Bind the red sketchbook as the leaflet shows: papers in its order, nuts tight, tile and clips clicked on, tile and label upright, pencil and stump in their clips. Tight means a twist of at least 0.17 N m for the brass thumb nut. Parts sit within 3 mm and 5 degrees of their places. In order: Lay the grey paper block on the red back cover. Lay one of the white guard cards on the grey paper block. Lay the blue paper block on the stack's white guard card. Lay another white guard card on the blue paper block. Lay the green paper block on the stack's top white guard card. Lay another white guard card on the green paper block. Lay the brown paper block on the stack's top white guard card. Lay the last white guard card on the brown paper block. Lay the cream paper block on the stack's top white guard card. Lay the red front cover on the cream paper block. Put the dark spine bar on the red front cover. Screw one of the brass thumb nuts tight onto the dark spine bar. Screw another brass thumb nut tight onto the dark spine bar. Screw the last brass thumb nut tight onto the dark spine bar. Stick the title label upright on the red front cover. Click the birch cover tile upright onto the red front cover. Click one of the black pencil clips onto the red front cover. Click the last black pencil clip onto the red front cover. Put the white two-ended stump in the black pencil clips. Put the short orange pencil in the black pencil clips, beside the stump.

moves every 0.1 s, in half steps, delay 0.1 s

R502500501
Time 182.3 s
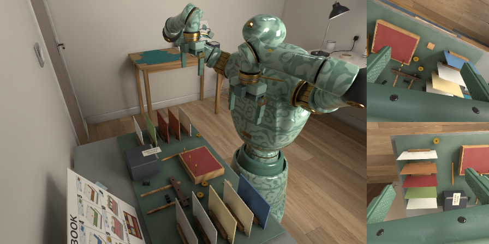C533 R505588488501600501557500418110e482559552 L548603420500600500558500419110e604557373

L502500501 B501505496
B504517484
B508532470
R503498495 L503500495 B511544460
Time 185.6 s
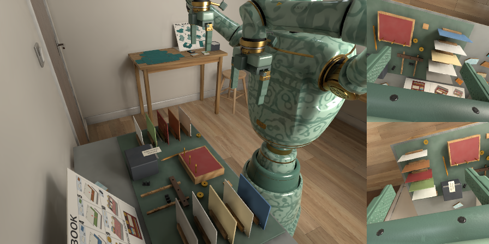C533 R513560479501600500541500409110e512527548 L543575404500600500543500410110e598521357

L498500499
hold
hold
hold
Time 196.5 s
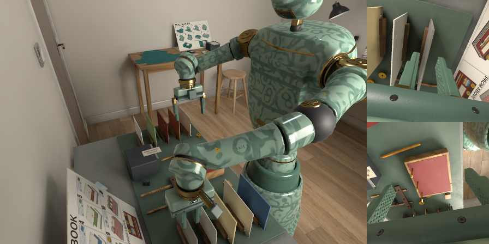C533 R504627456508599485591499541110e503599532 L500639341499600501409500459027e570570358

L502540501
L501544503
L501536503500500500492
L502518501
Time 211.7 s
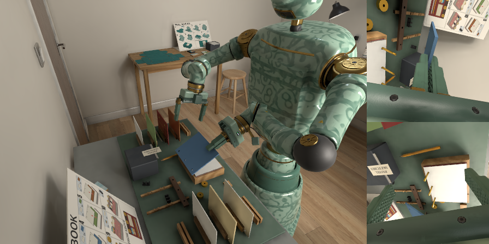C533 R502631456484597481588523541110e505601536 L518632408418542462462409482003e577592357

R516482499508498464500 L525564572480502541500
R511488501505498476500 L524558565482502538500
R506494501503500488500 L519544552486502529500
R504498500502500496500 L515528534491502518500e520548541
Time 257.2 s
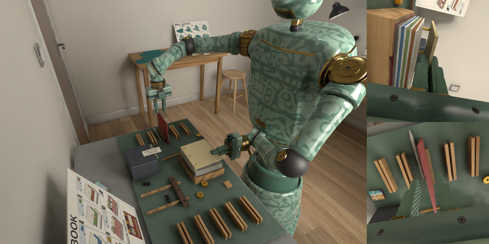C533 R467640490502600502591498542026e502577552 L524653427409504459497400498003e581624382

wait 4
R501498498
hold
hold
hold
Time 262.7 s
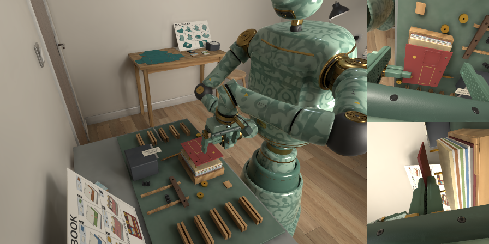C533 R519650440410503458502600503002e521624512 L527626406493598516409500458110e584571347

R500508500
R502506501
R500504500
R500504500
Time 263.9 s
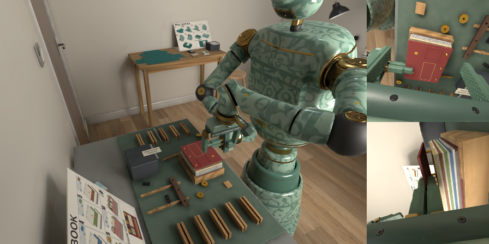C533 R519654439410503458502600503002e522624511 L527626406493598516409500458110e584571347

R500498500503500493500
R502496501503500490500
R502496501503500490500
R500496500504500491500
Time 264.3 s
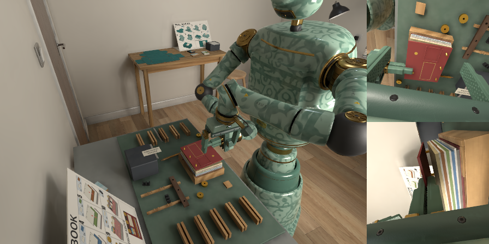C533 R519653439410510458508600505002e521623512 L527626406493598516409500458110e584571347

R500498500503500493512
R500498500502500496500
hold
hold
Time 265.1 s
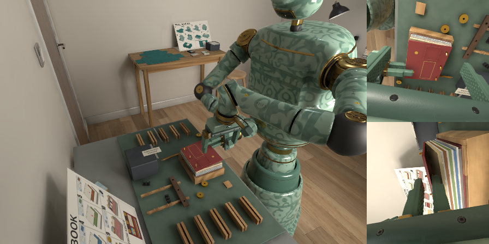C533 R519653439410514458512599507014e520623512 L527626406493598516409500458110e584571347

R518496527
R518494544
R512492557
R495484564
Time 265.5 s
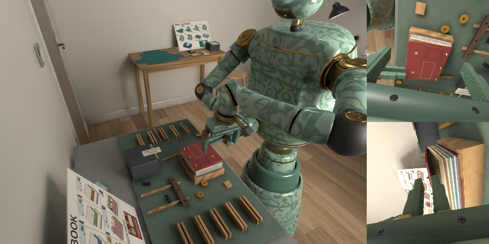C533 R522652446410514458512599507014e521625517 L527626406493598516409500458110e584571347

R477476562501502498526e480482568
R452472539508502484500e462458555
R434470512517500466500
R425466499519500456500
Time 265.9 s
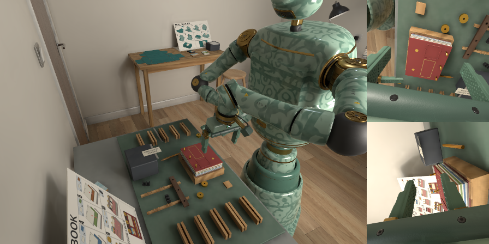C533 R515648457412524459521597512040e517620530 L527626406493598516409500458110e584571347

R428466498521500452540
R440466500522500451540e448398524
R455468501520498450540e458400522
R474470499518496449500
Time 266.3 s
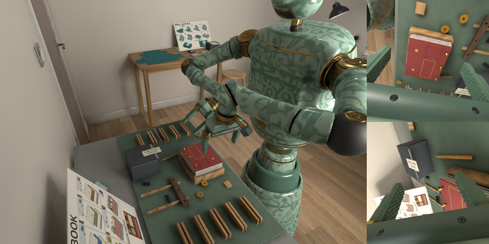C533 R499640457430564468557577528109e502594537 L527626406493598516409500458110e584571347

R490472497516496448500
R507474499514496449500
R516474499514496449500
R521476497514496449500
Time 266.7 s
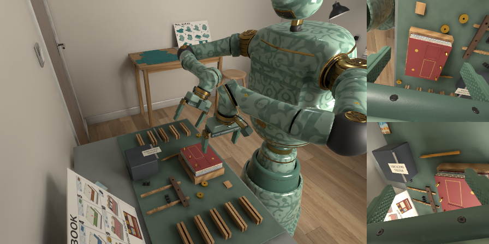C533 R499635457461589475581546536110e499581540 L527626406493598516409500458110e584571347

R521476497515496447500
R521476499513496451500
R519476498511496454500
R516480499508498464500
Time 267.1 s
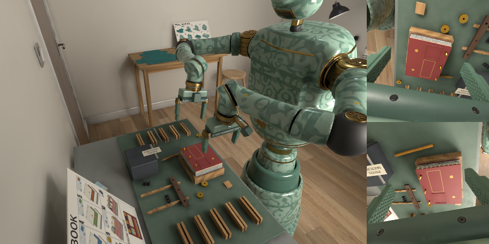C533 R503630456492598482590514541110e498576538 L527626406493598516409500458110e584571347

R512486499507498477500
R506494501503500488500
hold
hold
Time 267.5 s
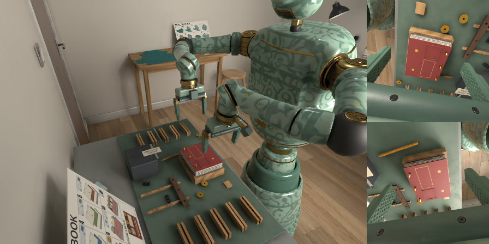C533 R505627456508599486591499542110e497573536 L527626406493598516409500458110e584571347

hold
L500498500
hold
R502498501e496504500 L502496501e497504496
Re492508498 Le496508494
Re492512498 Le495510493
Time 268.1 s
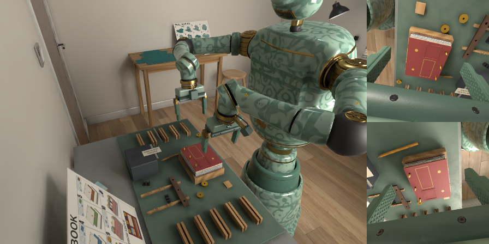C533 R505627456507599486591499541110e497574536 L527626406493598516409500458110e584572347

R500496500e492510498 Le494510495
Re490512497 Le492514494
Re488514497 Le492516494
R502498501e488514497 Le492514494
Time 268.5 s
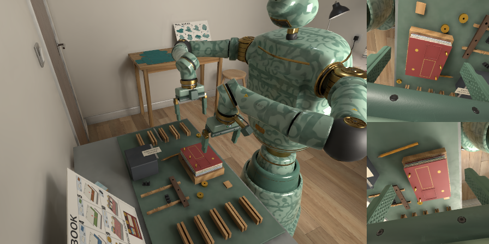C533 R505627456507599486591499541110e495576536 L527626406492598516409500458110e583574346

Re488514497 Le492512494
Re488514497 Le490514493
R502500501e488514497 Le490516493
Re488514497 L500500500e490516493
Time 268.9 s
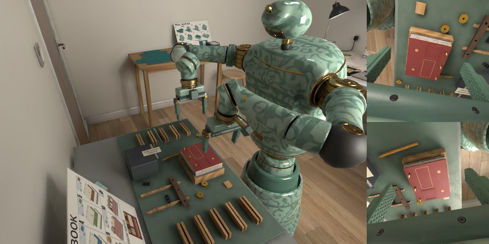C533 R505627456507599486591499541110e493580536 L527625406492598516409500458110e581577344

R502500501e487516494 Le490516493
Re489514495 L502500501e491514496
R502500501e491510496 Le493512497
R502500501500498500500e495508497 L502500501
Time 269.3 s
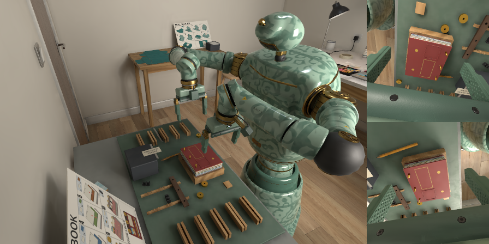C533 R505627456507599486591499541110e490583535 L527626406492598516409500458110e578581343

R502502501e495508496 Le496508498
hold
hold
hold
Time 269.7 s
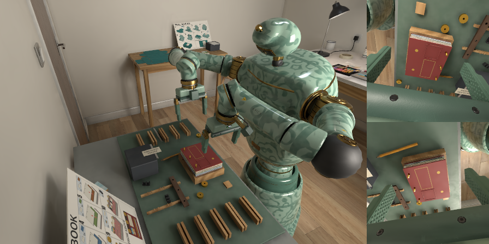C533 R505627456507599486591499542110e489584535 L527626406493598516409500458110e578582342

hold
R506516512502482501460 L487516496498500499460
R510534525504462502460 L469530490496500498460
R513552537505440504460 L450546485493500497460
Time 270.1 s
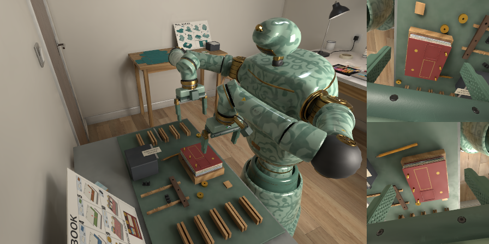C533 R505629457508599487588499547095e489585535 L526627405493598516409500458108e577582343

R517564548506422505500 L437558483492500498473
R519572556507412508500 L430568479490502497500
R521574557506410510500 L425572477490502497500
R522574555505410509500 L425572477490500497500
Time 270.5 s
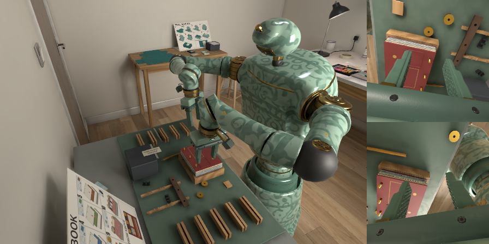C533 R509644468509600497543499590055e490600541 L511641401496599509409500459050e566592349

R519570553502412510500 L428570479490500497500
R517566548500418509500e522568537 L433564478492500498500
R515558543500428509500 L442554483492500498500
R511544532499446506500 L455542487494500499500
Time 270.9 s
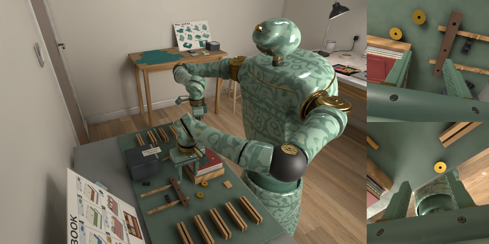C533 R513657478505600502488499599055e493610547 L497654397499600504409501459050e559598355

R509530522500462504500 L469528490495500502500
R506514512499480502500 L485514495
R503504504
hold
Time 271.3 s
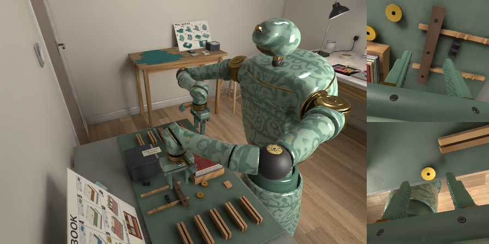C533 R515664483501600502458499591055e497617552 L490661394500600500409500459050e555602361

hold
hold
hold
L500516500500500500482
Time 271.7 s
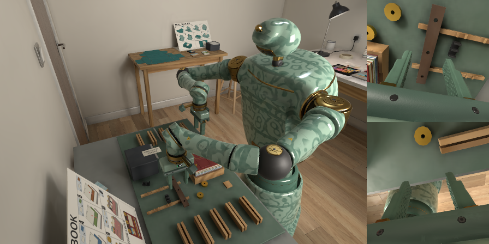C533 R515665483501600502458499591055e497617552 L490661394499600500409500459050e555603360

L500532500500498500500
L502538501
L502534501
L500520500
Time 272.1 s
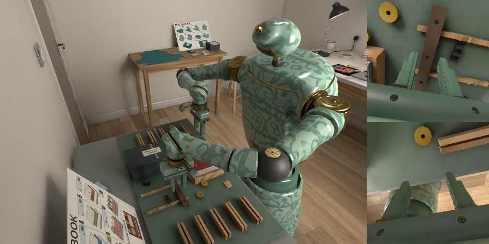C533 R515665483501600502458499591055e497617552 L490667394500600500409500458032e555606361

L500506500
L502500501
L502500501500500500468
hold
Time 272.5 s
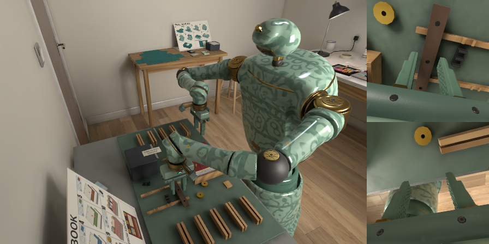C533 R515665483501600502458499591055e497617552 L490670394500600500409500458032e555608361

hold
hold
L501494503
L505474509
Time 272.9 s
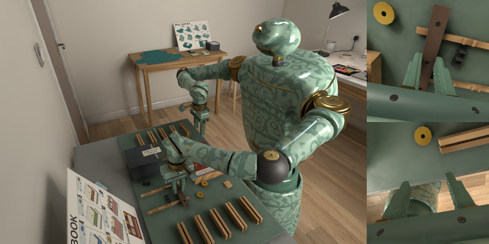C533 R515665483501600502458499591055e497617552 L490670394500600500409500458019e555608361

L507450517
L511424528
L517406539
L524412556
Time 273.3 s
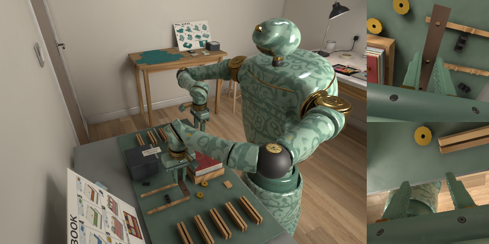C533 R515665483501600502458499591055e497617552 L492657399499600500409499458019e554602361

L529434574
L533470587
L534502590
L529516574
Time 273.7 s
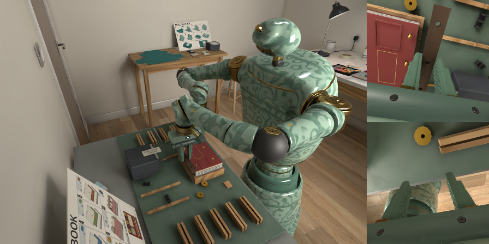C533 R515665483501600502458499591055e497617552 L498647416499600500409499458019e552591364

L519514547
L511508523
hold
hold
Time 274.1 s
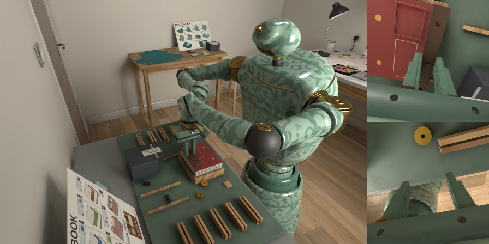C533 R515665483501600502458499591055e497617552 L501649424500600500409500458019e549592369

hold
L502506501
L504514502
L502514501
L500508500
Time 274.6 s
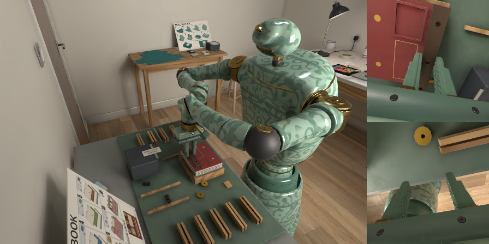C533 R515665483501600502458499591055e497617552 L502652424500600500409500458019e549593369

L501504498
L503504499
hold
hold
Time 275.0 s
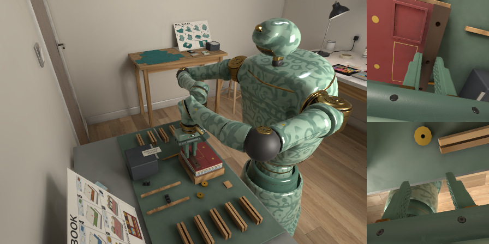C533 R515665483501600502458499591055e497617552 L502653424500600500409500458019e549594369

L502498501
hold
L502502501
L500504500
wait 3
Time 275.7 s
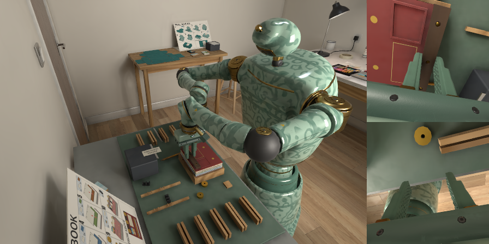C533 R515665483501600502458499591055e497617552 L502653424500600500409500458019e549594369

hold
hold
L502498501
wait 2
R485498495499482502500 L502508501
R467498491501464503500 L502516501
R452498485502448501500 L502514501
R444498482500440500500 L502508501500500500510
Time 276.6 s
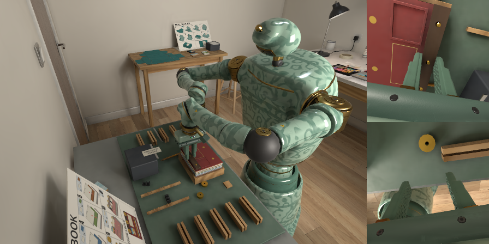C533 R511664482500600502447498585055e497618552 L502654424499600500409500458019e549595369

R451498483499448502500
R466498488499464502500
R485498495499480502500 L502488501
L504474497500494500526
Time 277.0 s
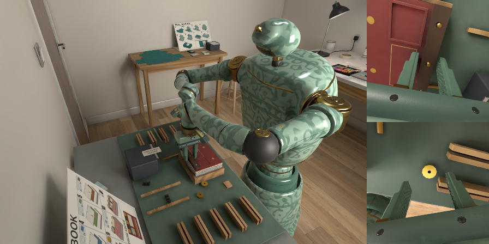C533 R501664479500600502420499560055e496620549 L502656424499600500409500458029e549596369

L506468478500472500500
L511468459500446500500
L516480443501426498500
L519492434501414498500
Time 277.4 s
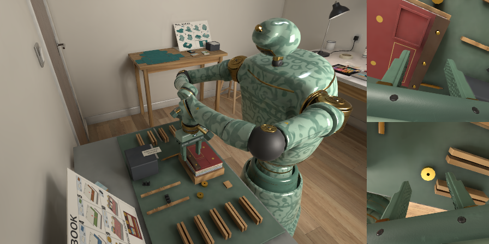C533 R501664478500600502418499557055e496620549 L503649418499600500424500435055e553588363

L519498429500406500500
L518498426500406500500
L519500429501406498500
L518510431501410498500
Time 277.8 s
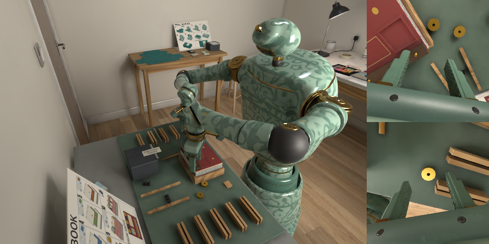C533 R501664478500600502418499557055e496620549 L507649405499600500475500403055e560584356

L514538443500424500500
L512562457500442500500
L509562471500462500500
L505544485500478500500
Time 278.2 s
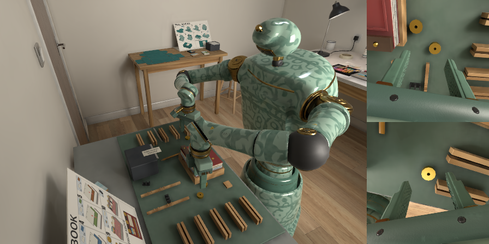C533 R501664478500600502418499557055e496620549 L510657392499600501533501405055e567584350

L503522493
hold
hold
hold
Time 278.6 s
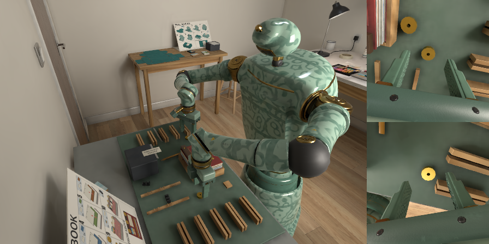C533 R501664478500600502418499557055e496620549 L510663390500600501542501409055e567587348

R499516502500500500482
R497534501e512532503
R497540501
R499538502500502500500
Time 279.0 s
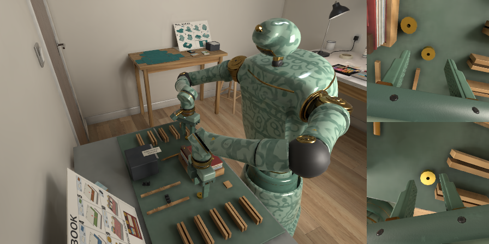C533 R500670479500600502418499557037e498625550 L510663390499600501542501409055e567587348

R499522502
R500506500500500500463
hold
R502498501
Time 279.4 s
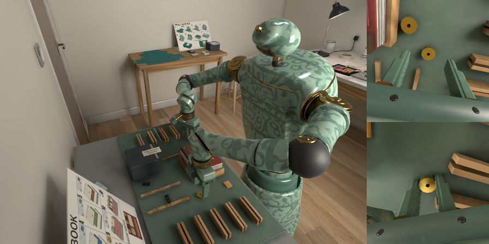C533 R500673479501600502418499558023e499627550 L510663390499600501541501409055e567587348

hold
R501496498
R500480491500496500500
R501460480500490500500
R499438466500482500500
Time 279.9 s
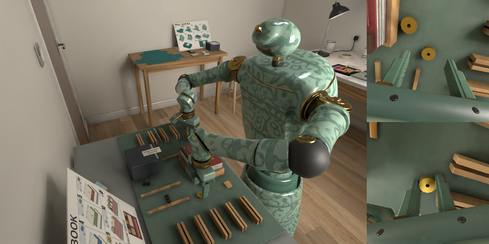C533 R500671477500600502417499556023e498626549 L510663390499600501541501409055e567587348

R499422455500478500500
R497416443500472500500
R496424431501466498500
R494454415499458497500
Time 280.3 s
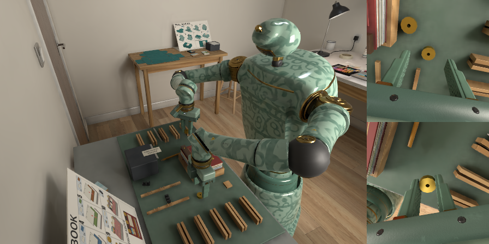C533 R499654466500600502408499539023e491616538 L510663390499600501541501409055e567587348

R492484401498452499500
R492498401497452501500e503524397
R494500411497458501500
R495500433497468501500
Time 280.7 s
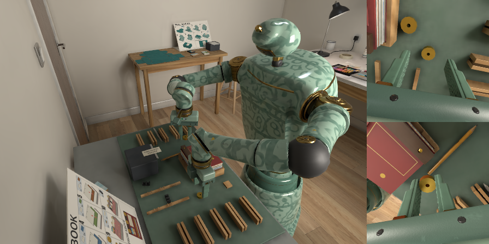C533 R497650446501600503400501506023e489615517 L510663390499600501541501409055e567587348

R497500456497478501500e504496460
R499502479497488501500
R499500493
hold
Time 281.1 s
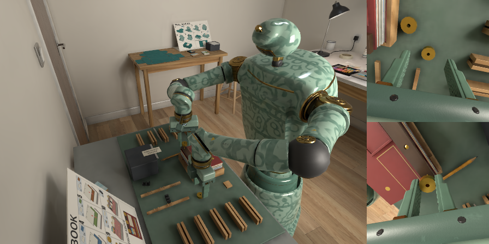C533 R497651438501600502400501492023e490615506 L510663390499600501541501409055e567587348

hold
R500508500501500503500
R498516499
R497514501
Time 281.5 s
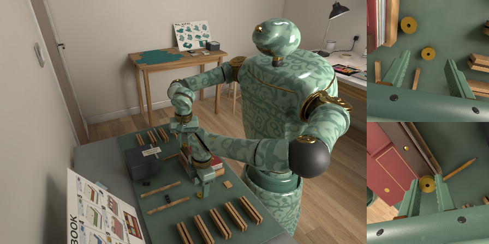C533 R497652437500600502400500492023e490616506 L510663390499600501541501409055e567587348

R499508502499500502500
R500504500
R503502499
R503502499
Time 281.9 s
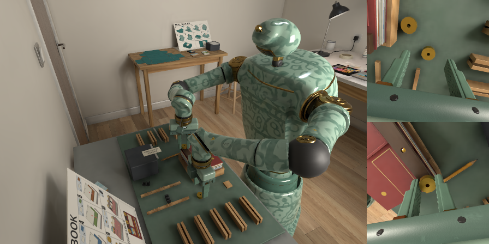C533 R496654437499600502400499491023e491618506 L510663390499600501541501409055e567587348

hold
R501500503
hold
R501502503
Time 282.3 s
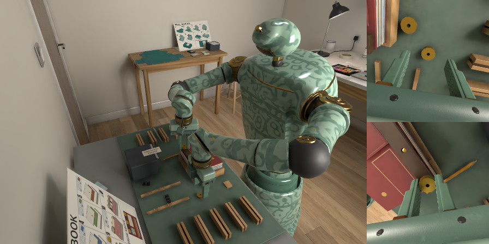C533 R496654437499600502400499491023e491618506 L510663390499600501541501409055e567587348

R500504500
hold
hold
hold
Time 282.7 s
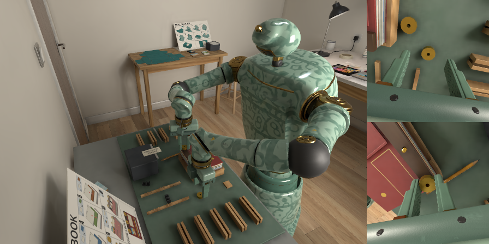C533 R496655437500600502400500491022e491619506 L510663390499600501541501409055e567587348

hold
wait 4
R502498501499526502500
R502500501499570502500
R502500501499600502500
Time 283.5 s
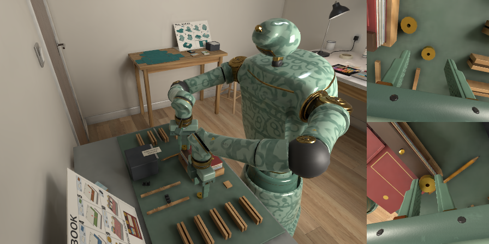C533 R496655437499600502401499516022e490616507 L510663390499600501541501409055e567587348

R502500501500610500500
R502500501500612500500e493468505
R502500501500612500500
R501500503498612499500
